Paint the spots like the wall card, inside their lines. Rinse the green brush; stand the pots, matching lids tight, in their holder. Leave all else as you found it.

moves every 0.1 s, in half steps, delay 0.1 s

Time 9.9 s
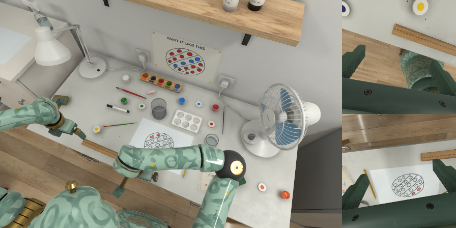C562 R476686284501600500403501525110e548641284 L396698330500600501596500474110e342621285

hold
L498498498
L492496499500502500500
R500498498 L480494498500504500500
L467492495500508500500
L457494489498512500500
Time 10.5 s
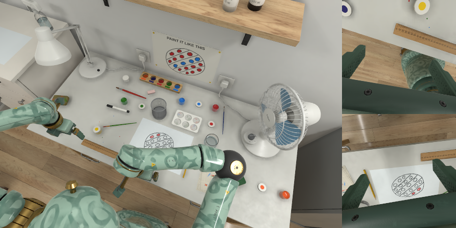C562 R476686284500600499403501525110e548641284 L393697329500600501596500472110e339623282

L451494486498516500500
L449498484498520498500
L450504480496526496500
L458510477494534494500
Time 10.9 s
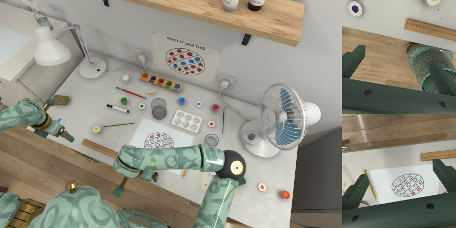C562 R476686284500600499403501525110e548641284 L382696326502600499591498459110e330634274

L470514476494542494500
L482518479495548492500e477574486
L495522484497556492500e484586499
L509524493497564492500e496588520
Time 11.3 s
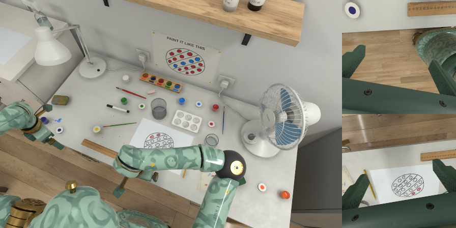C562 R476686284500600499403501525110e548641284 L377699323506600495577492436110e325645271

Re498498500 L520520500500568494500e507582532
L529516506504568496500e515572539
L535508513508568497500e522560544
L539504517508566501500e528548552
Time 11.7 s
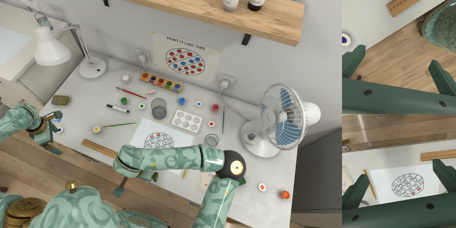C562 R476686284501600500403501525110e548641284 L381704323507599492530491405110e327665279

L538498519508560503500e530534552
L536494519508552503500e528522544
L529492518508544503500e525514536
L523492514508534503500
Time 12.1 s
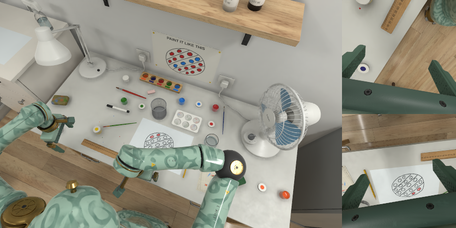C562 R476686284501600500403501525110e548641284 L389703328502600497487497401110e333671289

L515494509506522504500
L508496503
L504498500500502500500
hold
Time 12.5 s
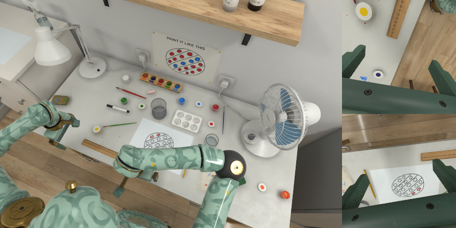C562 R476686284501600499403501525110e548641284 L392702329500600500474500404110e336672292

hold
B501503501
B504513503
B509527505
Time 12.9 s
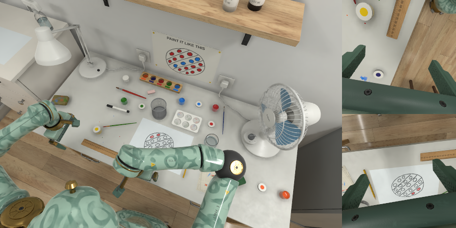C562 R474686285500600500403500525110e546641286 L391702330499600500474500403110e333672293

B513540508
B515549511
B517553511
L498498498 B517553511
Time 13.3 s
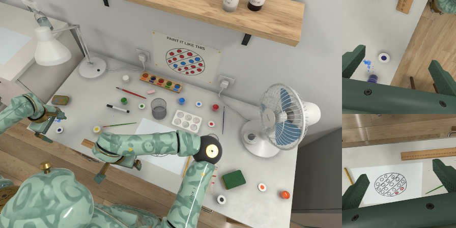C562 R454686297501600500403501522110e526641300 L369702340500600500477500403110e313672300

B515547510
B511537508
B507524505
hold
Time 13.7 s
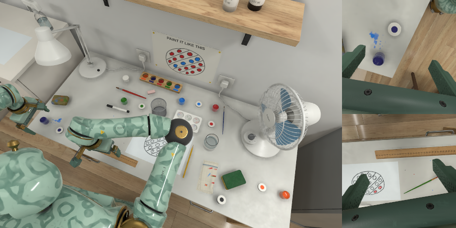C562 R436686307501600499402501520110e509641311 L350703347500600499479500402110e296672306

hold
hold
hold
hold
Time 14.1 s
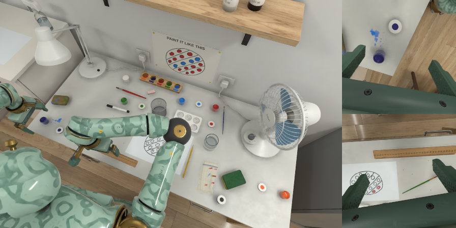C562 R437686306501600500402501520110e509641311 L351702347500600500479500402110e296672306

hold
hold
hold
R500502502500506500460
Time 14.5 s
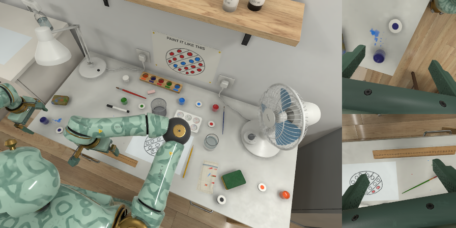C562 R437686307501600500402501520110e509641311 L351702347500600500479500402110e296672306

R499512516500542500460
R501522532500580500460
R499528540500598500460
R499528540500602500467e501542508
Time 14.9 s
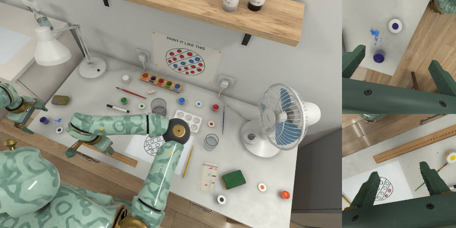C562 R436690312500600499423501564039e509646312 L351702347500600500479500402110e296672306

R501528540500602500500e499546508
R501528540500600500500e496544506
R499530540502600500500
R499528538502600500500
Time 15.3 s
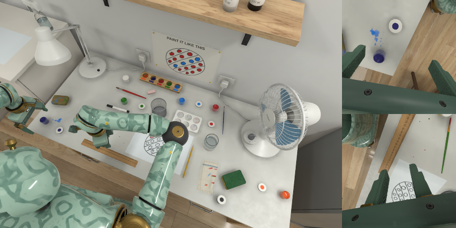C562 R436697321500600499489501599036e508655313 L351702347500600500479500402110e296672306

R499528538502600500500
R501528540502602500500e490544503
R501528540500602500500
R499528540500600500500
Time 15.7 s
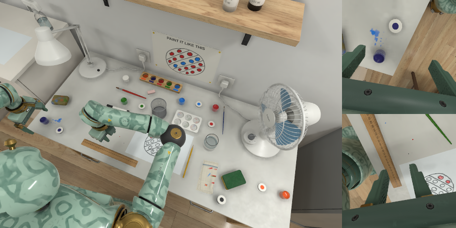C562 R436703330499600499561501579036e506664314 L351702347500600500479500402110e296672306

R499528540502600500500e490524503
R499528540502600500500e492512503
R501528540500600500500e492508501
R501528540500602500500e488514501
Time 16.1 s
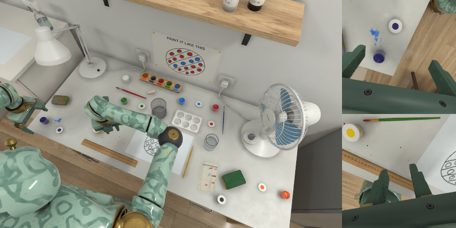C562 R436709338500600500597500526036e504668314 L351702347500600500479500402110e296672306

R499528538502602500500e488514503
R499528540502600500500e486510503
R501528540500600500500e484512503
R499528538500600500500e482512503
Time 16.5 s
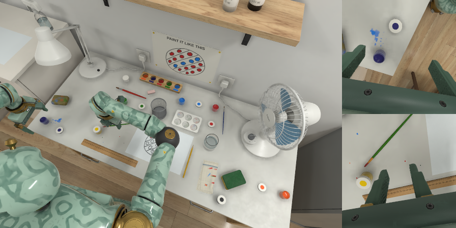C562 R436716348500600500583500444036e500671315 L351702347500600500479500402110e296672306

R499534540500602500500e482512503
R501540540502598500500e482516501
R500556530502580500500e484526497
R500568520500556500500e485536493
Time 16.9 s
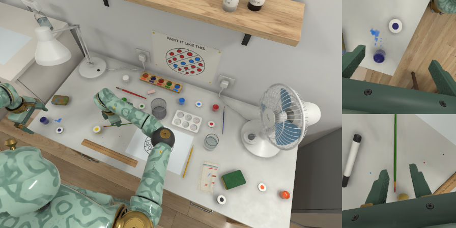C562 R436726356500600500527500404036e496675315 L351702347500600500479500402110e296672306

R501548510500530500500e492528495
hold
R500500500
hold
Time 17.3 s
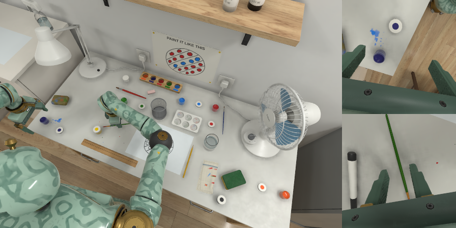C562 R436732358500600500514500401036e495678315 L351702347500600500479500402110e296672306

R500500498502500500484
R498502498
R494504496500498500500
R492506495
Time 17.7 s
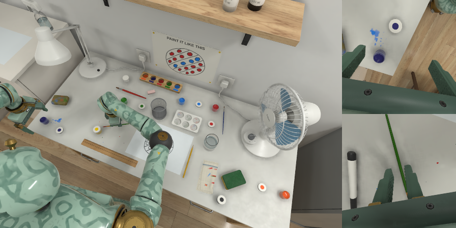C562 R435733357500600500515500401020e494679315 L351702347500600500479500402110e296672306

R494508494500498500500
R494508496e500498500
R496508498e500496500
R500508500e500498500
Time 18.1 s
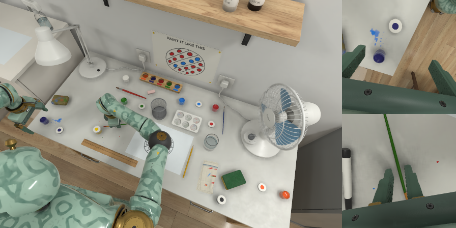C562 R434735357500600500516500401020e494679315 L351702347500600500479500402110e296672306

R500510498e502500500
R500510498
R500510500
R500498498
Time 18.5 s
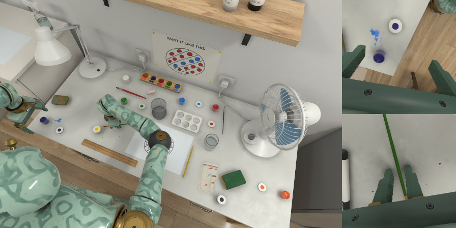C562 R434736357500600500516500401020e494679315 L351702347500600500479500402110e296672306

hold
hold
hold
hold
R500500500
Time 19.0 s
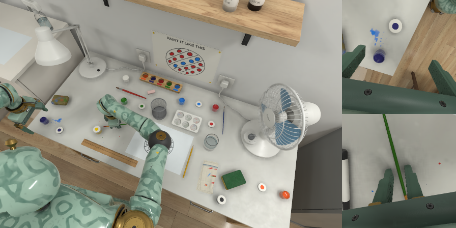C562 R434736357500600500516500401020e494679315 L351702347500600500479500402110e296672306

hold
R502498500
R502498500500500502480
R502498500
hold
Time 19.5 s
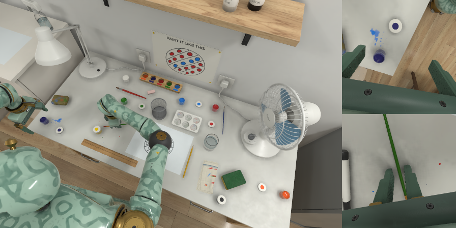C562 R434736357499600500516500401004e494679315 L351702347500600500479500402110e296672306

hold
L500498498500500500486
R504464500500498498500 L524474500500502496500
R512410499 L560434501497504490500e528466548
R542390501502492494500 L588412501497504486500e539440563
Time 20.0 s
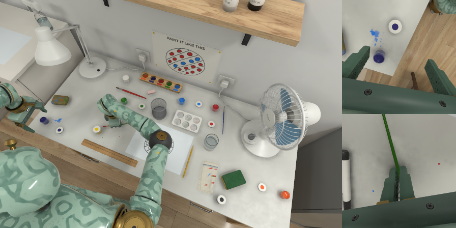C562 R435731357500600500516500401004e496673316 L354699347502600499478500402096e299669311

R581406504503482488500 L602414500497504486500e549428564
R609428507503476482500 L612426501497504484500e557432562
R619444509504474478500 L620436500497504484500e569448563
R621456512506474477500 L624452500497506484500
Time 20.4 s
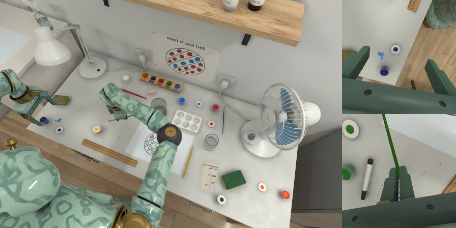C562 R450713358508600503527501404004e505662314 L374683347511599496475499403096e307657322

R622464518508474477500 L631466502497506482500
R620472523510472477500 L635480501497504482500
R618476525512472479500 L637492501497504484500
R616480527512472479500 L635506501497506484500
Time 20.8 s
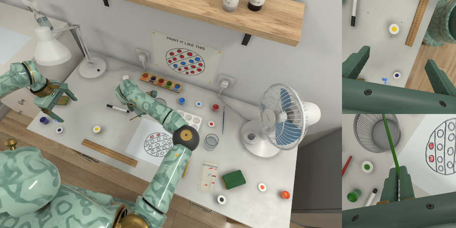C562 R476706362523597512546500411004e519651308 L401675348522597493471499404096e326653335

R615482529512472479500 L635518501497506482500e603542534
R613480533514472479500 L629534502496506480500e600560524
R609478535519472480500 L622552500496506480500e591572515
R607474536521470480500 L610574499497504482500e581586504
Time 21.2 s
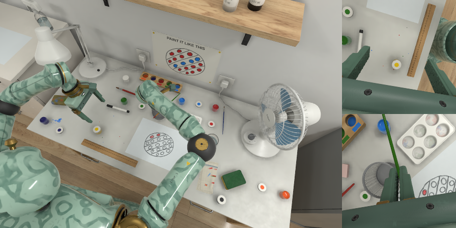C562 R501702369533591527564500423004e530648299 L430679348532594488467499406096e349659342

R605474538521470480500 L594590499495504482500
R602474542521468482500 L578604498495506482500
R600480544523468484500 L566614499497506482500
R598494542525466484500 L558616499497504484500
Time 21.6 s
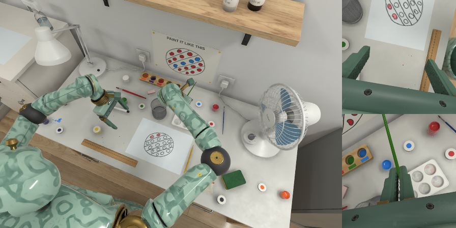C562 R526696380535579550582500443004e543651286 L452700348543589482462499407096e366683340

R594506543529466486500 L550618500497502486500
R590520543529466488500 L534612499497502490500e523584456
R586534541529464490500 L516602499500500494500
R562530527523474492500 L506572500
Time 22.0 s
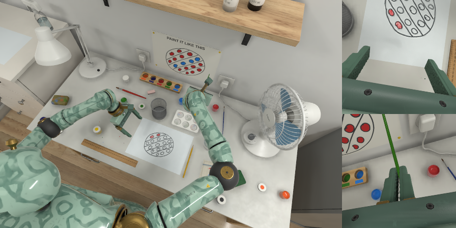C562 R546699389526564572594500465004e549661278 L462724348549584478460499408096e371700332

R527514510 L500532500500498498500
R502500502504498500500
hold
L500500500
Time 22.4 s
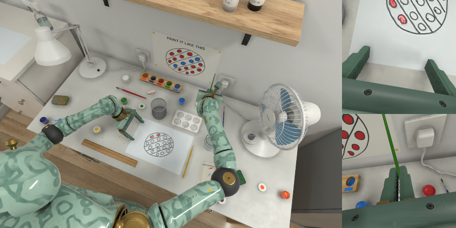C562 R552702392521558579596500474004e549664276 L462731348550584478461500408096e371703330

L506502504
L517506507
L517512507
L508520503
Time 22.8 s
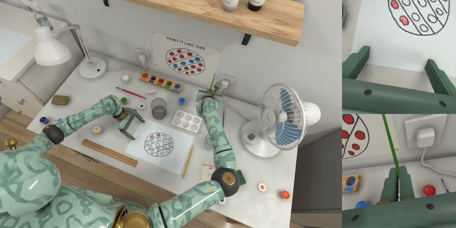C562 R552702392521558579596500474004e549664276 L464732349550584478461500408096e374702330

L502522500
L498520500
hold
L498516500
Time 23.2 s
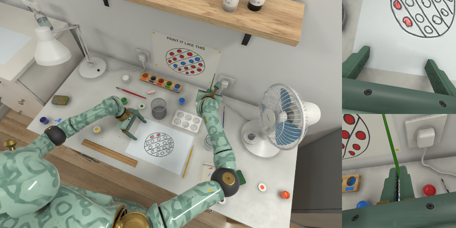C562 R552702392521558579596501474004e549664276 L465734349551583478461500408096e374703329

hold
L498514500
hold
hold
R553502512
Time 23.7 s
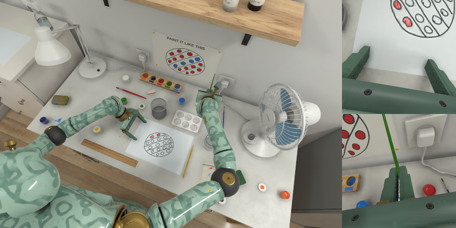C562 R552702392521558579596501474004e549664276 L465734349551583478461500408096e374703329

R600508522 L498512500
R586524519 L498510500
R543538509
R514544503
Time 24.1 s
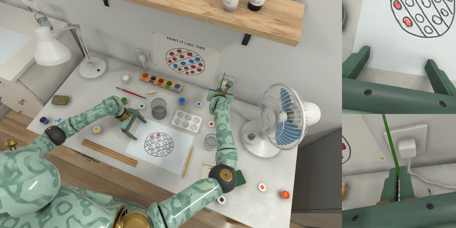C562 R567706395521558579597501474004e547666280 L465734349551583478461500408096e374703329

R506544502 L498508500
R500536502
R500528500
R500514498
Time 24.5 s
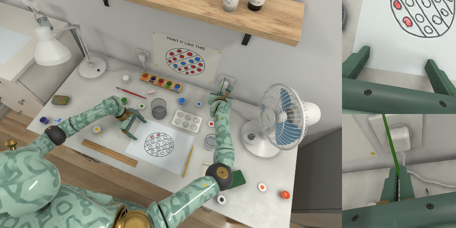C562 R568714396521558579596501474004e546670281 L465734349551583478461500408096e374703329

hold
hold
R500498500
R500488500 L498510500
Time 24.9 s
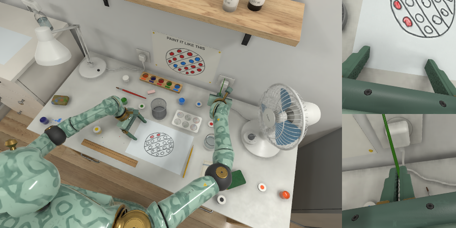C562 R568716395521558579596501474004e546670281 L465734349551583478461500408096e374703329

R500474500
R494450498500496500500e507470491
R481432493498486500500
R446448476494462500500
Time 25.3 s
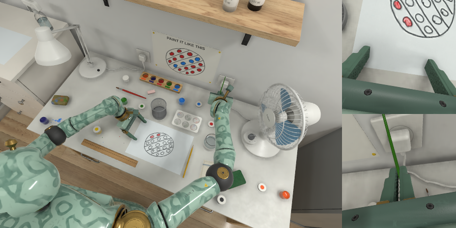C562 R567710395520557579597501475004e547667280 L465734349551583478461500408096e374703329

R410482459488436501500
R392502448488424499500
R385508441488420499500
R382510433488418497500
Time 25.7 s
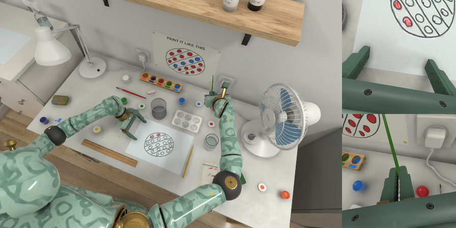C562 R548704386484564575598499521004e552664271 L465734349551583478461500408096e374703329

R382512427488418495500
R383514419490420495500
R387514413489420493500
R390514404491418491500
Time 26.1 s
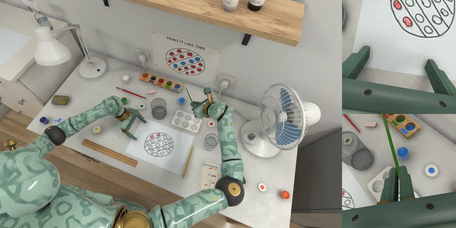C562 R523706369450570550570499572004e552665269 L465734349551583478461500408096e374703329

R396514400491418489500
R403514395493420489500
R409514391495420488500
R417514386497420488500e497486510
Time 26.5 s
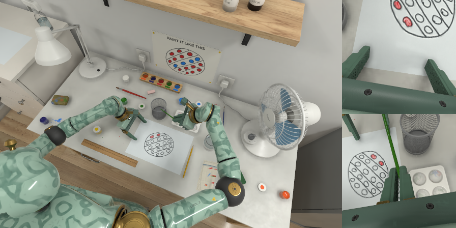C562 R502709347437577512518499598004e552663269 L465734349551583478461500408096e374703329

R425518388499420488500e495484514
R435528393501424488500
R448540406501434490500
R469554440502458494500
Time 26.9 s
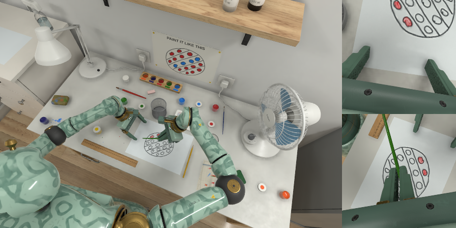C562 R489712327445582483468499595004e552661271 L465734349551583478461500408096e374703329

R488558475500482496500
R495538492
R500514498
hold
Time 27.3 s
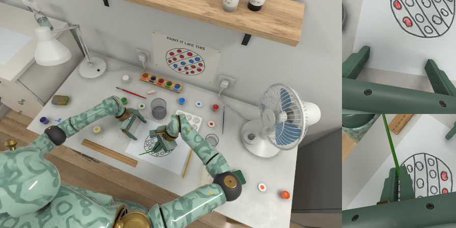C562 R485723318452584473450500587004e551665273 L465734349551583478461500408096e374703329

R500500500
hold
hold
hold
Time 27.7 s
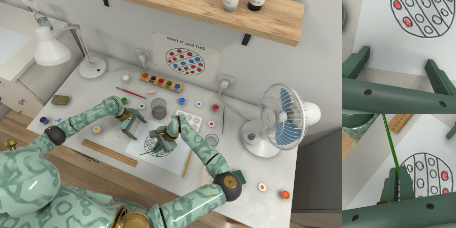C562 R485723318452584473451500587004e551665273 L465734349551583478461500408096e374703329

hold
hold
hold
hold
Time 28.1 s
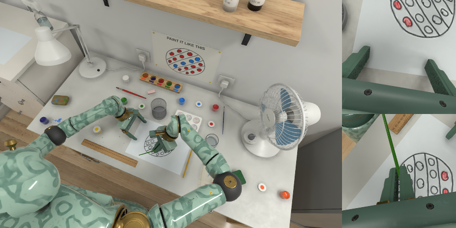C562 R485723318452584473451500587004e551665273 L465734349551583478461500408096e374703329

hold
hold
hold
R510504505
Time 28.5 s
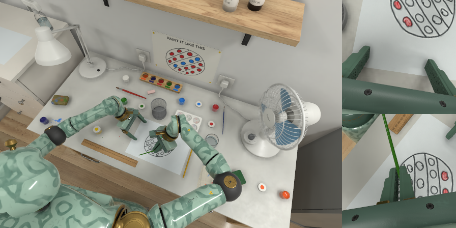C562 R485723318452584473451500587004e551665273 L465734349551583478461500408096e374703329

R519510511
R515512509
R504510502
R500506498
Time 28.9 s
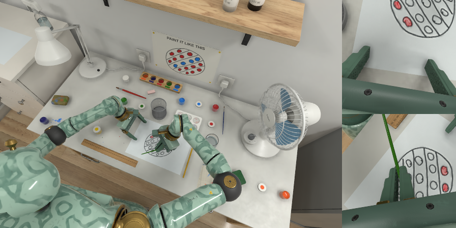C562 R487725320452584473451500587004e551665273 L465734349551583478461500408096e374703329

R500500496
R496498498
R494498502
R498500506
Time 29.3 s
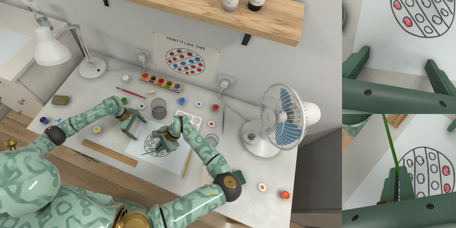C562 R487725319452584473451500587004e551665273 L465734349551583478461500408096e374703329

R504500506
R508500501
R510500495
R506500494
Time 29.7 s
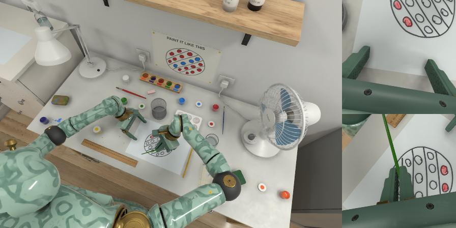C562 R488725320452584473451500587004e551665273 L465734349551583478461500408096e374703329

R497500492
R492500495
R490500499
R490500503
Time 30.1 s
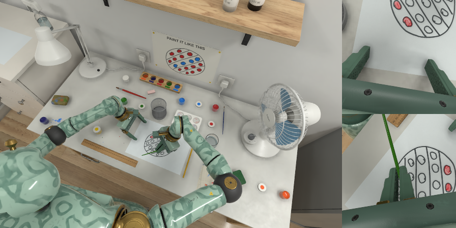C562 R487725318452584473451500587004e551665272 L465734349551583478461500408096e374703329

R493500507
R497500508
R501500508
R505500508
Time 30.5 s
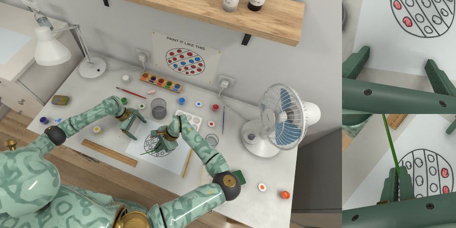C562 R486725320452584473451500587004e550666273 L465734349551583478461500408096e374703329

R508500505
R510500501
R510498499
R508498495
